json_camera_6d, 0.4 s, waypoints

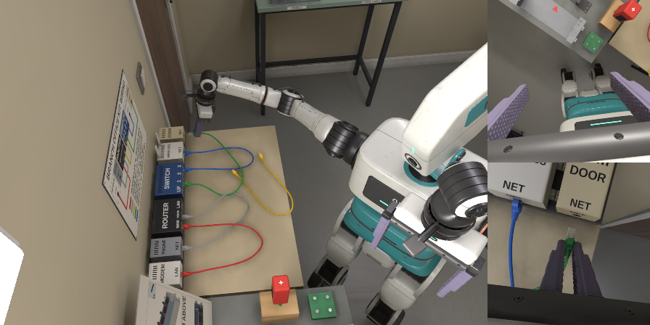R -186 -122 1518, -25 64 73, -19 -77 61, 12. L 313 193 716, 4 61 79, -73 -53 44, 128. Base. Camera 2075, -4 -61 -79
{"right": {"position": [-0.186, -0.122, 1.518], "rotation": [-0.951, -0.012, -0.309, -0.188, -0.771, 0.608], "gripper": 0.012}, "left": {"position": [0.313, 0.193, 0.716], "rotation": [-0.686, 0.593, -0.422, -0.727, -0.527, 0.440], "gripper": 0.128}, "base": [0.000, 0.000, 0.000]}

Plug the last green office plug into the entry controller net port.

{"right": {"position": [-0.187, -0.120, 1.520], "rotation": [-0.948, -0.019, -0.319, -0.188, -0.774, 0.605], "gripper": 0.000}, "left": {"position": [0.313, 0.193, 0.717], "rotation": [-0.686, 0.593, -0.421, -0.726, -0.528, 0.441], "gripper": 0.128}, "base": [0.000, 0.000, 0.000]}
